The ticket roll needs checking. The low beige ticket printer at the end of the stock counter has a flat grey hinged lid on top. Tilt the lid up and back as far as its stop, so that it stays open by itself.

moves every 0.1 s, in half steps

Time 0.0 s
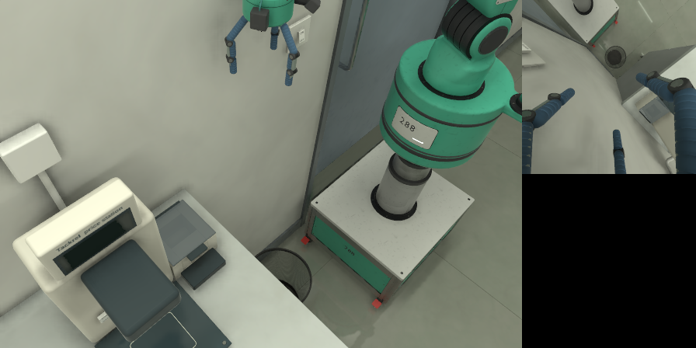C553 R510663444500600500569500428128e620544491

R500500500500500500460
R498508488503498503460
R497520471505496509460
R495538447510494515500
R494550430514492520460
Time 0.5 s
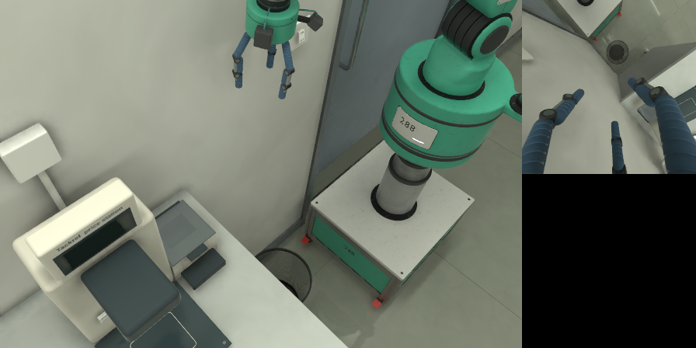C553 R510669437493600505571509430087e620545488

R490560417514490523460
R491566411514490523460
R490566410514490523460
R490568407514488523460
R488568408513488525460
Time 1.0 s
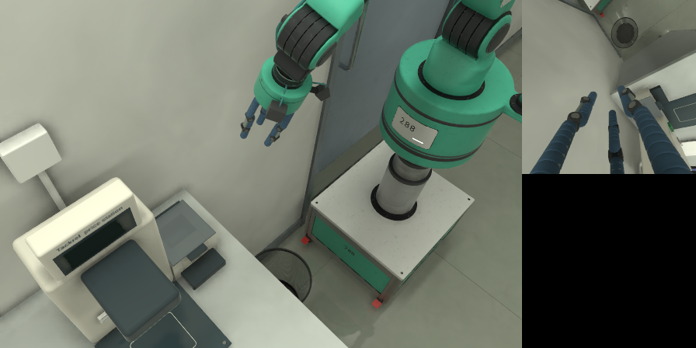C553 R507686413473595517573532440037e613551473

R488568408513488525460
R487568409512490524466
R484570409514490523500
R483570410514488523500
R480570410513488525500
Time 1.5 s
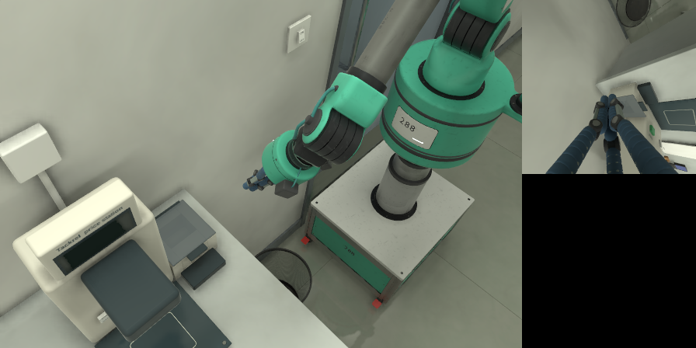C553 R503704390453584526569554452002e605564451

R476572416513488525500
R474572415513488525500
R466576419515488524500
R460576424515488524500
R449576433512488524500
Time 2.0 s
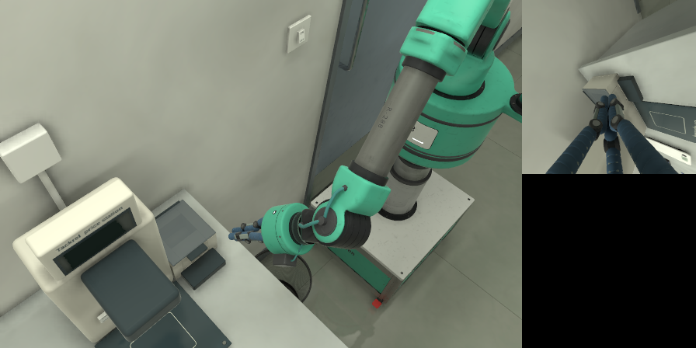C553 R494723369435569532560573467002e598585427

R438576445513488525500
R431568464512488524500
R429556484514488523500
R440534500511490519500
R454522507507492515500
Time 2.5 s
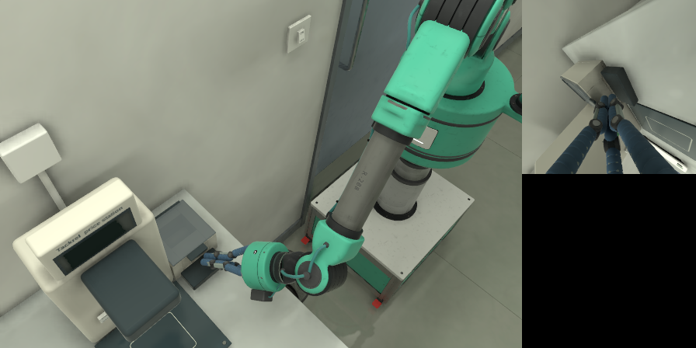C553 R478737362421552532548585480002e589608413

R472510507
hold
R497498503
hold
hold
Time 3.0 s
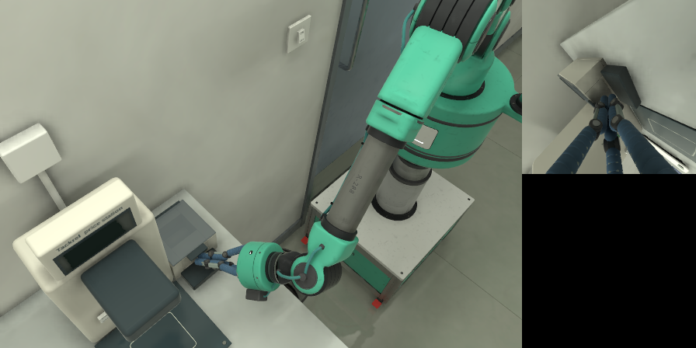C553 R476738363420550532547586481002e587610413

hold
R502486499
R502470499
R500450503
R494438508
R484424516
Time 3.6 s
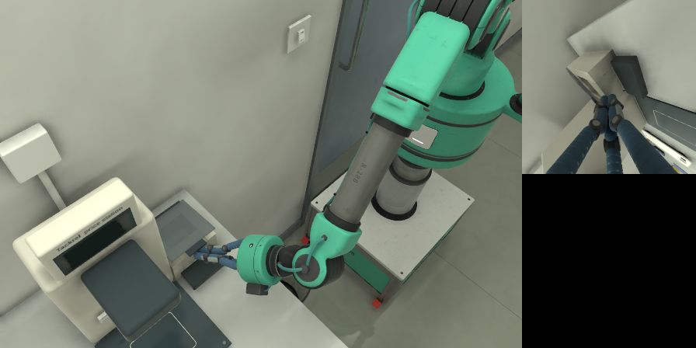C553 R475729364419550531547586481002e589604416

R476420525
R467420535
R461424543
R453430550
R448438554501500502500
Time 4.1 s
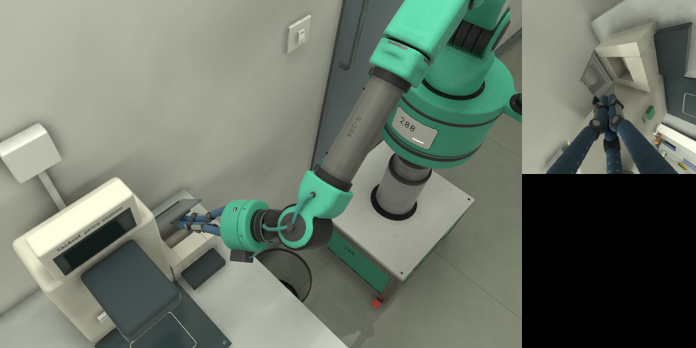C553 R465708375420551531547586481002e588590429

R448452556
R448464556
R453478550
R458486546
R469492534
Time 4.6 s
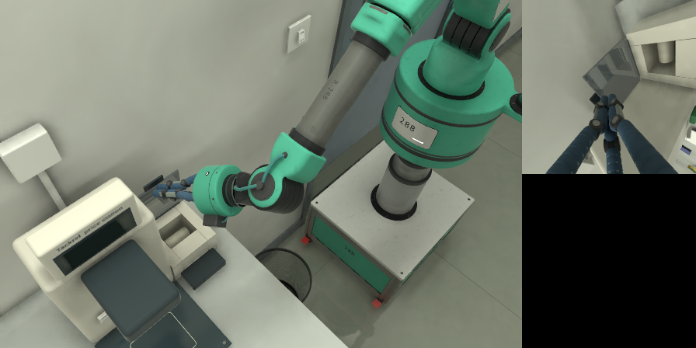C553 R454701387419550532547587481002e585587436

R475498526
R484500518
R490502513
R495500507
hold
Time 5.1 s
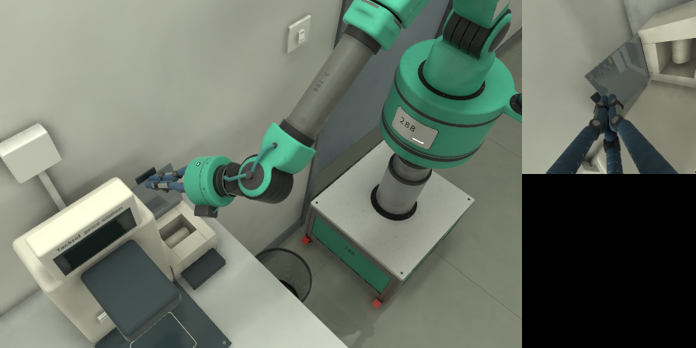C553 R450701391419550531546587482002e583587438

hold
R512490498
R531478490500500500540
R555464478500500500540
R569454471500500500540
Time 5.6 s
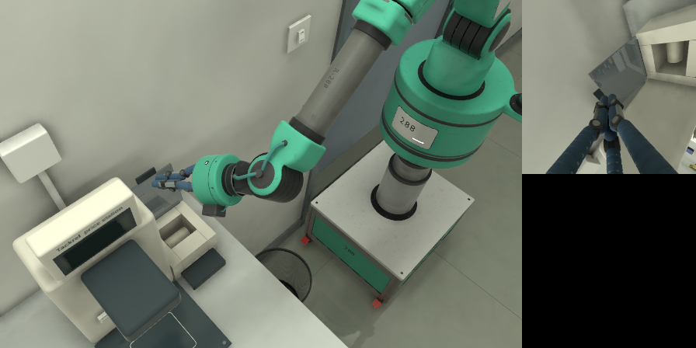C553 R456697389419550531546587482002e587583439

R581450469500500500540
R582446468500502500540
R577452470502502499540
R563460473500502497540
R547470482499502498540
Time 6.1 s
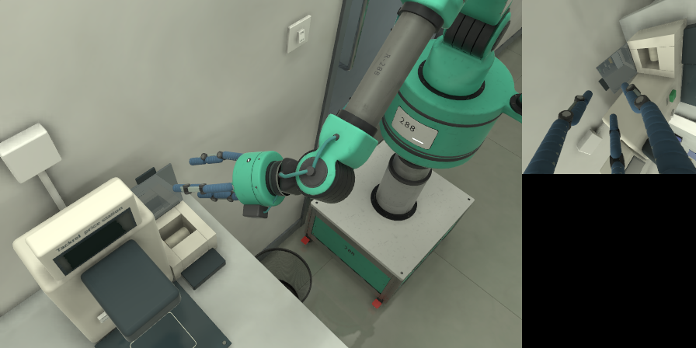C553 R475684381419550531546587482080e600574440

R531480487500500500540
R516492494502500499532
hold
hold
hold
